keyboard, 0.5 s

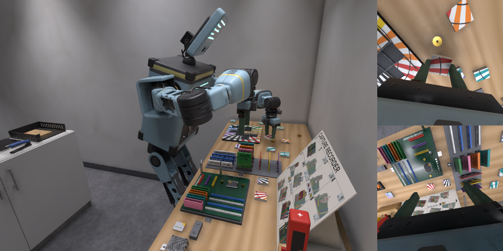R 221 325 851, -1 100 0, 41 0 91, 110. L 483 536 1234, 1 100 0, 37 0 -93, 46. Base. Camera 602, -2 34 94, 100 6 0

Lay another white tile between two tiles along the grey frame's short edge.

L> a100 f11 w71 e33 x9
